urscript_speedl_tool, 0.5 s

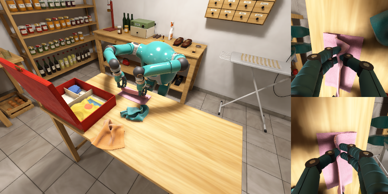R -150 639 918, 17 94 29, 45 -34 82, 0, tips 0 -8 147, 12 7 147, -12 9 148. L 15 641 826, 16 94 29, -45 33 -83, 0, tips 0 5 145, 12 -4 147, -12 -2 146. Base. Camera 714, 3 63 78, 100 -5 0

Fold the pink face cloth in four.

speedl(in_tool([0.002, -0.054, 0.033, -0.12, 0.01, -0.01]), a=5) # right
rq_move(254) # right
set_thumb([0.000, 0.000, 0.000]) # right
set_index([0.000, 0.000, 0.000]) # right
set_middle([0.000, 0.000, 0.000]) # right
speedl(in_tool([-0.001, 0.050, 0.032, 0.13, 0.00, -0.01]), a=5) # left
rq_move(255) # left
set_thumb([0.000, 0.000, 0.000]) # left
set_index([0.000, 0.000, 0.000]) # left
set_middle([0.000, 0.000, 0.000]) # left
set_base([0.000, 0.000, 0.000])
